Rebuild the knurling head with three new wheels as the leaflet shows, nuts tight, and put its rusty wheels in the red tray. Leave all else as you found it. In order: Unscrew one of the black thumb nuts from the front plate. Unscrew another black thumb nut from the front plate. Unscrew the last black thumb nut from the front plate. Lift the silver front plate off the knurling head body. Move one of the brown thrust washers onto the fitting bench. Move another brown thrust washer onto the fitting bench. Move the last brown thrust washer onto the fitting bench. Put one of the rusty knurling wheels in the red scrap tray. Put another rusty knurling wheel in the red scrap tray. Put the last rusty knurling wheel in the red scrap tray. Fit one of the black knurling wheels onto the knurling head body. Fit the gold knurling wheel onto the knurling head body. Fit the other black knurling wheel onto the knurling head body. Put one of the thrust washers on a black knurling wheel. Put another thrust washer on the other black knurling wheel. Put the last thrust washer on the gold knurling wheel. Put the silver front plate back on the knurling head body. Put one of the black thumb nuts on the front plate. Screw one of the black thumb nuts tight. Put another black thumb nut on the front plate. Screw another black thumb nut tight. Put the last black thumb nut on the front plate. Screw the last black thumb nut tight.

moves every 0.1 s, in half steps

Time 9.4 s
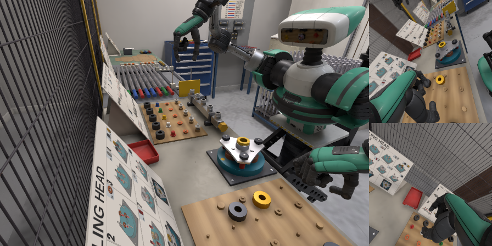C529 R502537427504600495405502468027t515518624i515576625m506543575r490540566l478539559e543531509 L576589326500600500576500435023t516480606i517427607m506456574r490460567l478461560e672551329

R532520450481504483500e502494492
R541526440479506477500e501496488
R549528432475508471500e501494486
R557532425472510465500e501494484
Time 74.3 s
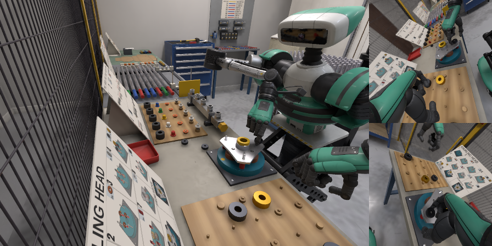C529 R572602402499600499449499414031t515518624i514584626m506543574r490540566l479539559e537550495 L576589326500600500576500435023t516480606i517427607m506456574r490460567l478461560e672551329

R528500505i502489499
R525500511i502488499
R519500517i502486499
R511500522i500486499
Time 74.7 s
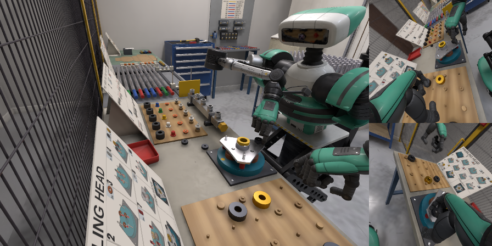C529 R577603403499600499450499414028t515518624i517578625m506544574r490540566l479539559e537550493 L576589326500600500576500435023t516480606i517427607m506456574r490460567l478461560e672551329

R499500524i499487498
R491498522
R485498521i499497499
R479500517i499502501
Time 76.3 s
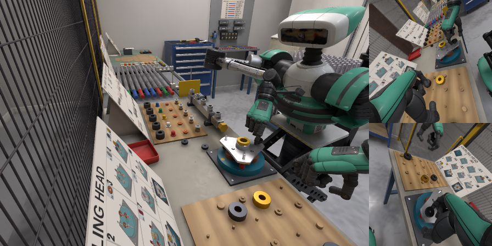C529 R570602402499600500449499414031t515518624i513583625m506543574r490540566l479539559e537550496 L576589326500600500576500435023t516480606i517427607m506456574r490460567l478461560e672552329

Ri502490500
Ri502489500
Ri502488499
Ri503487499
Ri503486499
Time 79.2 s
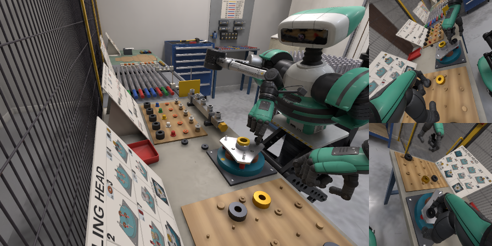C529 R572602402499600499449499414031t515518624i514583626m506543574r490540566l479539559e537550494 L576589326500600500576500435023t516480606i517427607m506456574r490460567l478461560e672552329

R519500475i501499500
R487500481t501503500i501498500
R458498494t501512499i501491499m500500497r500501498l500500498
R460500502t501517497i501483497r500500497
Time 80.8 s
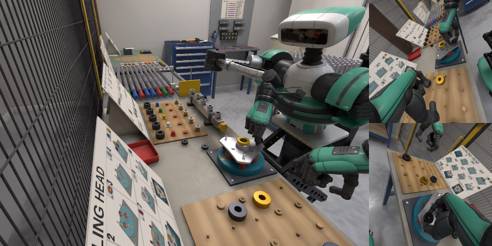C529 R569602398499600500449499414012t516528624i516566625m506543571r490540563l479539557e537551493 L576589326500600500576500435023t516480606i517427607m506456574r490460567l478461560e672552329

R500498500500494500500m500500497r500500497
R500498500500468500500m500500497r500500497l500501498e497504524
R500498500500436500500m500500497r500500497l500500498
R500498500500418500500
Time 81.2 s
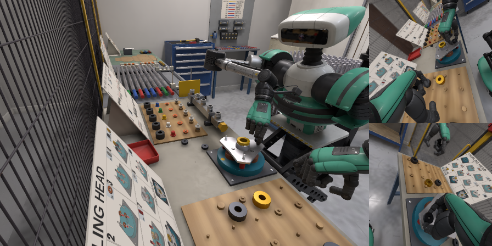C529 R569602398499600500469500405012t516528624i516566625m506543567r490540559l479540554e536552497 L576589326500600500576500435023t516480606i517427607m506456574r490460567l478461560e672552329

R500496500498418500500m500500497r500501498l500501498e498520534
R500492500498446500500
R500490500
Rm500501499r499501499l500501499
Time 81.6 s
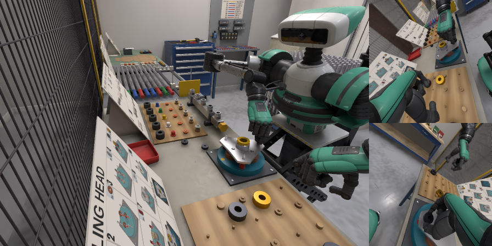C529 R569601398498600499507499400012t516528624i516566625m506543564r490541557l479541552e536555502 L576589326500600500576500435023t516480606i517427607m506456574r490460567l478461560e672551329

hold
hold
R500494500m500501499r500501499
R500490500
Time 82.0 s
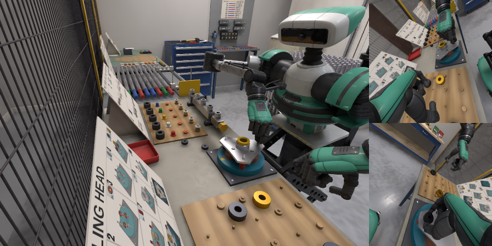C529 R569600398499600499506499400013t516528624i515566625m506545563r490542556l478542551e536555502 L576589326500600500576500435023t516480606i517427607m506456574r490460567l478461560e672551329

R500484500
R498478502
R492472506500502500500
R483470515500508500500
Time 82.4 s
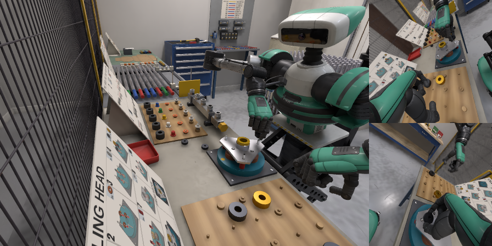C529 R568596399499600499505499400013t516528624i515566625m506545562r490543556l478542551e536553502 L576589326500600500576500435023t516480606i517427607m506456574r490460567l478461560e672551329

R463474530500516500500
R446482545500524500500
R434492553500532498500e509494568
R432498553500536500500
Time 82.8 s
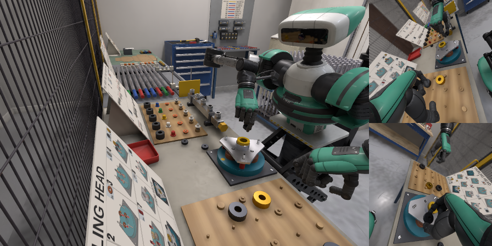C529 R559593407499600499491499400013t516528624i515566625m506545562r490543556l478542551e537552513 L576589326500600500576500435023t516480606i517427607m506456574r490460567l478461560e672551329

R434500551500538500500
R438500547500538500500
R442508545500538500500
R446522543502538500500
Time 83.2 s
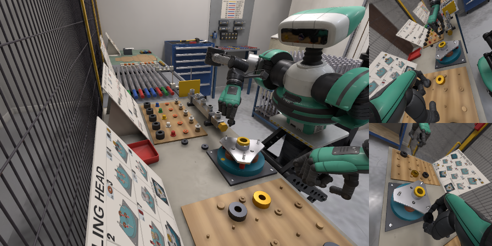C529 R545594418499600499462498408013t516528624i515566625m506545562r490543556l478542551e540552524 L576589326500600500576500435023t516480606i517427607m506456574r490460567l478461560e672552329

R454540538502538500500
R461558532500538500500
R473574523500538500500e502520510
R481584515500536500500
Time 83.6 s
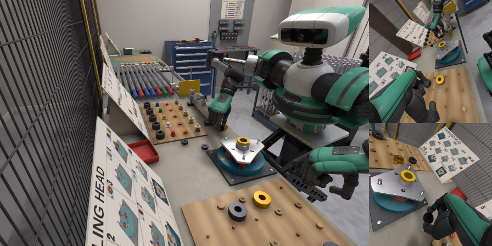C529 R538607424500600499439499421013t516528624i515566625m506545562r490543556l478542551e541557529 L576589326500600500576500435023t516480606i517427607m506456574r490460567l478461560e672551329

R490580508500530502500
R496572504500522502500
R500552502500512502500
R500536500t500512497i502488497
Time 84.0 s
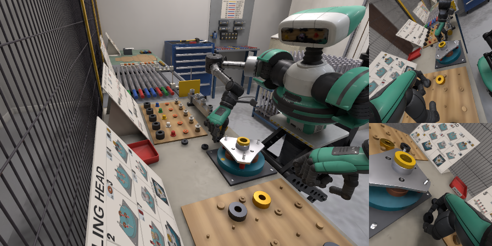C529 R536620424499600499429498430013t516528624i515566625m506545562r490543556l478542551e540563527 L576589326500600500576500435023t516480606i517427607m506456574r490460567l478461560e672551329

R500518500t500504499i501496499
R500506500500500500500t500499500i500501500
Rt500499500
Rt500498500i500501500
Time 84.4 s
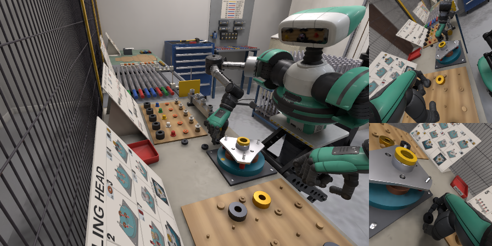C529 R536621424499600499429498430016t515526624i516568625m506545562r490543556l478542551e540564526 L576589326500600500576500435023t516480606i517427607m506456574r490460567l478461560e672551329

Rt500498500i500502500
Rt500494500i500506500m500499502r500499501l500499501
Rt500493500i500507500m500499506r500497503
Rt500494500m500500507r500498506l501498505
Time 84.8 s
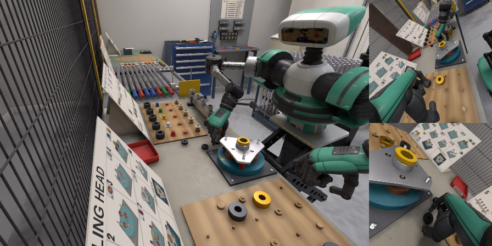C529 R536621424499600499429498430024t515520624i516574625m506544566r490540558l478541552e540564526 L576589326500600500576500435023t516480606i517427607m506456574r490460567l478461560e672551329

Rm500500506l500499503
Rm500500506r500500503l501498503
Rr500500502l500499504
Rr500500502
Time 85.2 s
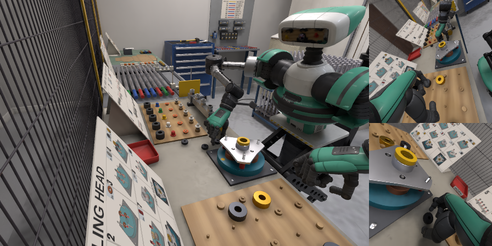C529 R536621424499600499429498430027t515518624i516576625m506544573r490540563l478539557e540564526 L576589326500600500576500435023t516480606i517427607m506456574r490460567l478461560e672551329

Rm500500501r500500502
Rr500500502l501500502
Rr500500502
R500492500
R500480500
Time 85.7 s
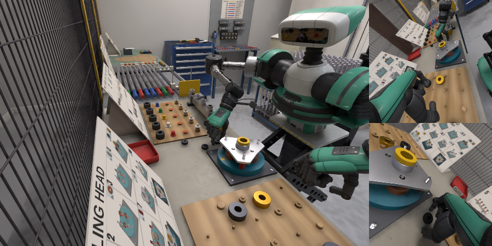C529 R536620424499600499429498430027t515518624i516576625m506544574r490540566l479539560e540564526 L576589326500600500576500435023t516480606i517427607m506456574r490460567l478461560e672551329

R500462500
R500446500e500470502
R500440500e500466504
R500444500
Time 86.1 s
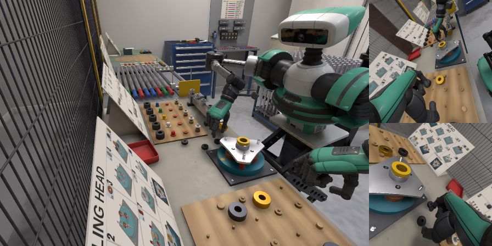C529 R536610424499600499429498430027t515518624i516576625m506544574r490540566l479539560e540559527 L576589326500600500576500435023t516480606i517427607m506456574r490460567l478461560e672552329

R502458500
R500478500
hold
hold
hold
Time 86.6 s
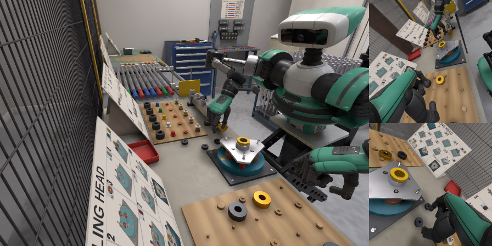C529 R536606424499600499429498430027t515518624i516576625m506544574r490540566l479539560e541557527 L576589326500600500576500435023t516480606i517427607m506456574r490460567l478461560e672552329

Rt500499500i500502500m500500501
Rt500493502i501509502m500500512
Rt500482501i504519501m499513534
Rt500476499i505524499m499544547
Rt500479497i506518498m501557536
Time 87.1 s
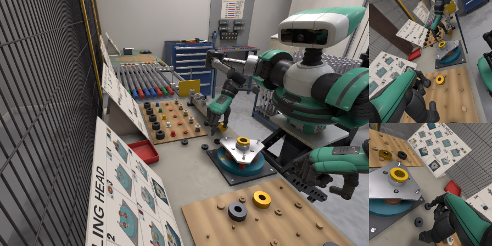C529 R536606424499600499429498430061t515501625i519595626m505558611r490540566l479539560e541557527 L576589326500600500576500435023t516480606i517427607m506456574r490460567l478461560e672552329

Rt500487498i505511498m501547515
Rm501524501
hold
hold
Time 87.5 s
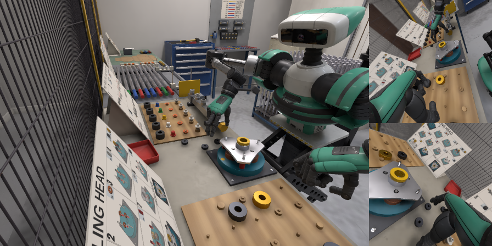C529 R536606424499600499429498430096t515488623i524605625m506606626r490540566l479539560e541557527 L576589326500600500576500435023t516480606i517427607m506456574r490460567l478461560e672552329

R502482500t500505502i500494501m500495500
R502462498t500510501i500488501m500489500
R509446484t500515501i500490500m500488500
R520442465i500494499m500488500
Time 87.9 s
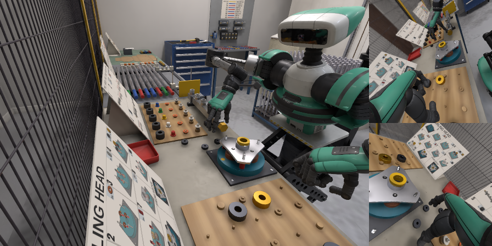C529 R537600423499600499429498430083t515496624i524593626m506596625r490540566l479539560e540554526 L576589326500600500576500435023t516480606i517427607m506456574r490460567l478461560e672552329

R535454438500498500500t500507500i500493499m500489500e485466429
R546470420i500497500m500495500e484468409
R550488410t500501498i500496500m500496500e487478392
R550496410500498500500t500499500m500497500e493486394
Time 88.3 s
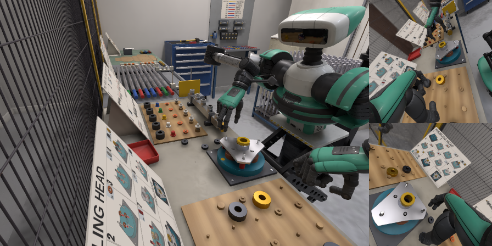C529 R544594411499600499429498429068t515504625i524588626m506587625r490540566l479539560e537548509 L576589326500600500576500435023t516480606i517427607m506456574r490460567l478461560e672551329

R544500422t500506501i500494500m500494500r500500499l500501498
R537500436t500501500i500501500m501500500r500500501l500501500
R526506457t500507500i500499500m500498500r500500499l500500499
R517508473t500498500i500501500m500502500r500500501l500500501
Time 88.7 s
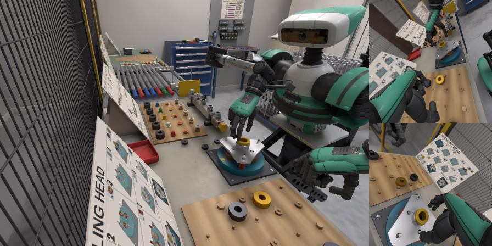C529 R552594395499600499430499429061t515508625i524586626m506584625r490540566l479539559e537547492 L576589326500600500576500435023t516480606i517427607m506456574r490460567l478461560e672551329

R507508488t500501500i500499500m500500499
Rt500499500m500502500
hold
hold
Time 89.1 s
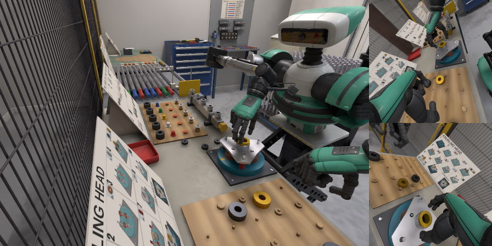C529 R553595393499600499430498429061t515508625i524585626m506585625r490540566l479539560e538548491 L576589326500600500576500435023t516480606i517427607m506456574r490460567l478461560e672551329

R500518502
R500538500
R500544500502500498500
R500534500e498510498
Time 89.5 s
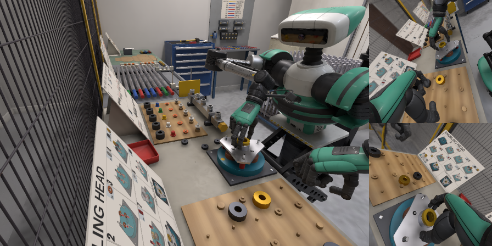C529 R553602393500600500430499429062t515508625i524585626m506585625r490540566l479539560e537551490 L576589326500600500576500435023t516480606i517427607m506456574r490460567l478461560e672551329

R500520500
hold
hold
Rt500501500i500498500m500497500
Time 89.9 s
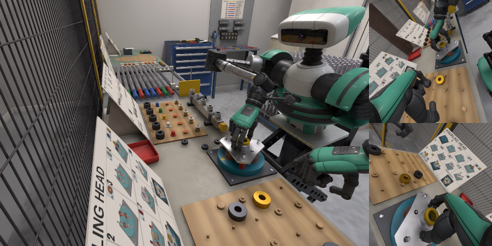C529 R553603393500600500430499429061t515508625i524585626m506585625r490540566l479539560e537551490 L576589326500600500576500435023t516480606i517427607m506456574r490460567l478461560e672552329

Rt500506500i500493500m500491500
Rt500510500i500489500m500488500
Rt500510500i500489500m500488500
Rt500510500i500494500m500500499
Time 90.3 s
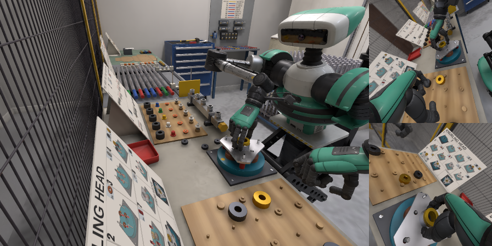C529 R553603393500600499430499429043t515517625i524575626m506575626r490540566l479539560e537551490 L576589326500600500576500435023t516480606i517427607m506456574r490460567l478461560e672552329

Rt500502499i500497499m500497499
Rt501517496i499490498m500490497r500501498l500500498
Rt502530491i498483496m499482495r500500497
Rt503538486i497478494m499478492r500500497l501500497
Rt503534488i498480495m499481493r500500497
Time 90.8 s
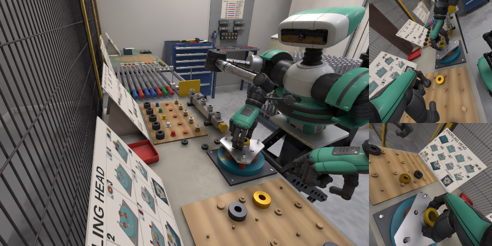C529 R553603393500600499430499429039t516520624i524574625m506574625r490540563l479539557e537551490 L576589326500600500576500435023t516480606i517427607m506456574r490460567l478461560e672552329

Rt502526493i498485496m500485495r500500497l501501498
Rt502525493r500500497l501500498
Rt502527492i498484496m500484495r500500497l500500498
Rt502531490i498482496m500482494l500500498
R500496502t503537486i498479494m500480492r500501497l500500498 Lt500499500i500501500r500500499
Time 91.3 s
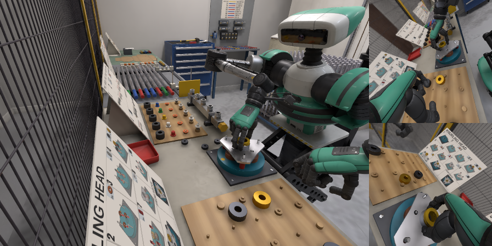C529 R553603393500600500430499429039t516520624i524574625m506574625r490540559l479540554e537551490 L576589326500600500576500435023t516480606i517427607m506456574r490460567l478461560e672552329

R500492500l500501498 Lt500495499i500505499m500500498r500500498l501500498
R500484500l500501498 Lt500498500i500501500m500501500r500500499l501500499
R500474500r499501498 Lt501494499i501505499m500500498r500500498l500500498
R500466500 Lt500502501i499498501m500500501r500500501l500500501
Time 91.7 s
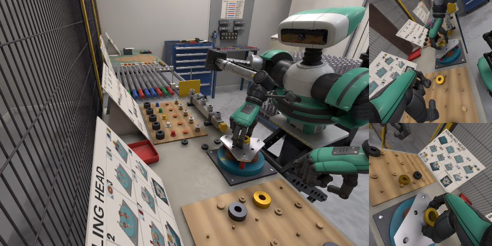C529 R553601393500600500430499429039t516520624i524574625m507574625r490541557l478541552e537550490 L576589326500600500576500435016t517475605i517431606m506456573r490460565l479461558e672552329

R502460500t502536487i498480495m499481493r500501499l500501499 Lt500502501
R500454502 Li500497501
R500448506t502535488i497481495r500502499
R491444524
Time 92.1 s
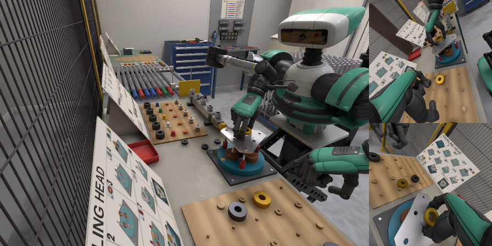C529 R553592394500600500430499429039t515520624i524573625m506574625r490543556l478542551e538547491 L576589326500600500576500435021t516478607i517428608m506456574r490460566l479461560e672552329

R482444553t503533489i498482495m499482494e501474558
R474456583 L496500510
R469472602 L487504529
R465490612 L474510551
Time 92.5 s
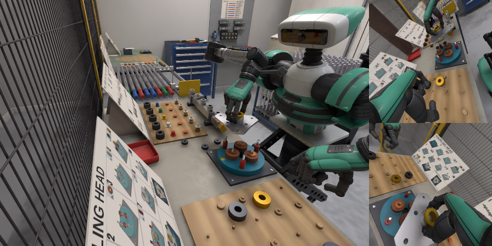C529 R548584410499600499430499429039t515520624i524573625m506574625r490543555l478542551e538545506 L574590329500600500576500435021t516478607i517428608m506456574r490460566l479461560e672552328

R461496616e520520629 L463514570
R461500616e532522633 L456518584
R463498616e546522630 L450520596
R465500614e556528624 L449522603
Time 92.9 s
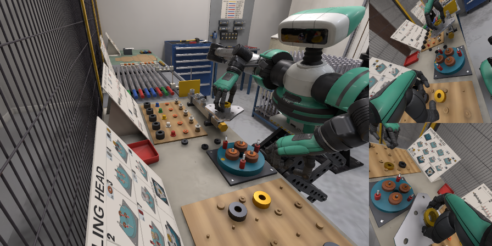C529 R541585434499600499430499429039t515520624i524573625m506574625r490543555l478542551e544550532 L565593347501600500576500435021t516478607i517428608m506456574r490460566l479461560e665558325

R463496614e568530617 L447520605
R465498606e573526605 L447522603
R468496594500500500500 L445522603
R475496573 L445520603e404556504
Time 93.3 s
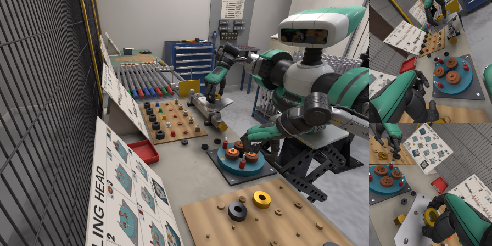C529 R534585454499600499430499429039t515520624i524573625m506574625r490543555l478542551e558555553 L554598368501600501576500435021t516478607i517428608m506456574r490460566l479461560e649572323

R484498553 L447522603
R492498532 L452524592
R497498514 L460530580
L471532557
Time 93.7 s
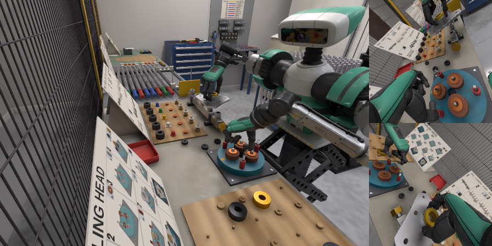C529 R532585460499600499430499429039t515520624i524573625m506574625r490543555l478542551e565556559 L545603386501600500576499435021t516478607i517428608m506456574r490460566l479461560e631581327

L483534531
L494528510
L500514502
hold
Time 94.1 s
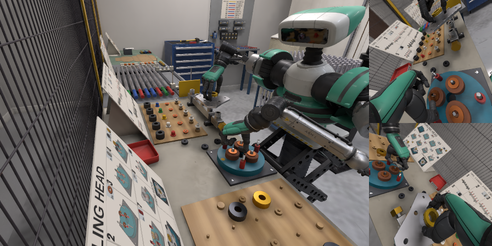C529 R532585460499600499430499429039t515520624i524573625m506574625r490543555l478542551e565556559 L544608389501600500576500435021t516478607i517428608m506456574r490460566l479461560e628584328

hold
L500512498
L500524498
L502528498
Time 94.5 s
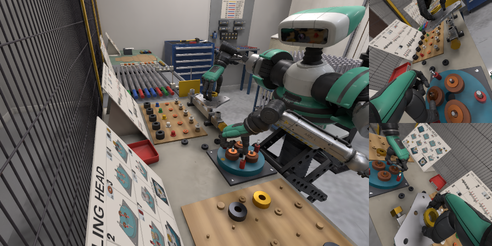C529 R532585460499600499430499429039t515520624i524573625m506574625r490543555l478542551e565556559 L543611389501600500576500435021t516478607i517428608m506456574r490460566l479461560e629585328

Rt504533489i497482495m500483494 L502522500
L500512500
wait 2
L502502500i499500501
Lt501497500i500502501
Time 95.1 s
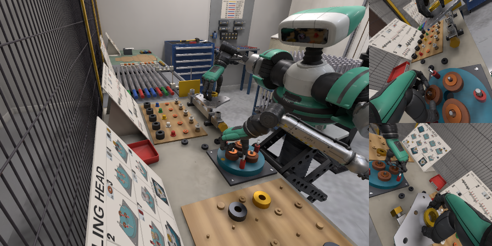C529 R532585460499600499430499429039t516520624i523573625m506574625r490543555l478542551e565556559 L544613389500600500576500435021t516478607i517428607m506456574r490460566l479461560e630586328

Lt501491500i500508501
Lt500496500i500501500
Lt500498499i500502499m500500498r500500498l500500498
Lt500498499i500502499m500500497r500500497
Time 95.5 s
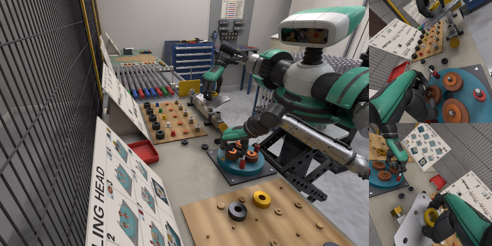C529 R532585460499600499430499429039t516520624i523573625m506574625r490543555l478542551e565556559 L544613389500600500576500435014t517473606i517431607m506456574r490460566l479461559e630586328

Lm500500497l501500497
Lt500498499m500500497r500500497
Lt500497499i500503499m500500497r500500497l501500498
Lm500500497r500500497l500500498
Lm500500497r500500497l500500498
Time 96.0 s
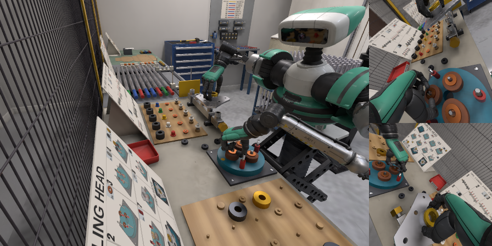C529 R532585460499600499430499429039t516520624i523573625m506574625r490543555l478542551e565556559 L544613389500600500576500435014t517473606i517432607m506456569r491460561l479460555e630586328

L502498500
L502492500m500500497r499499498l500499498
L502486500i500503500m500499498
L500480500t501499500i500502500r499498499
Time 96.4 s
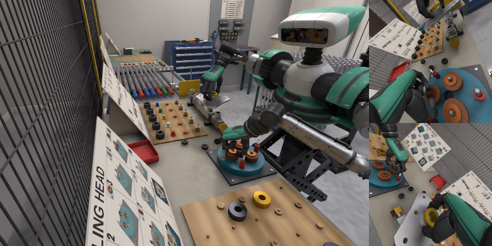C529 R532585460499600499430499429039t516520624i523573625m506574625r490543555l478542551e565556559 L544612388501600500576500435013t517473606i517433607m506456565r490459558l479460553e630585328

L500478500m500500501r500499501l500500501
L500478500m500501502
Rt502534489 L498476500t500498500m500501502r500500502
L490468498500498500500
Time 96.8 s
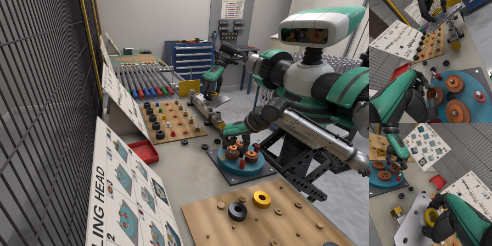C529 R532585460499600499430499429039t516520624i523573625m506574625r490543555l478542551e565556559 L544608389501600500576500435013t518473606i517433607m506456567r490458559l478459554e628584328

L472466491500492500500
L445472485500484500500
L423482478500476500500
L405490474500470500500e437494521
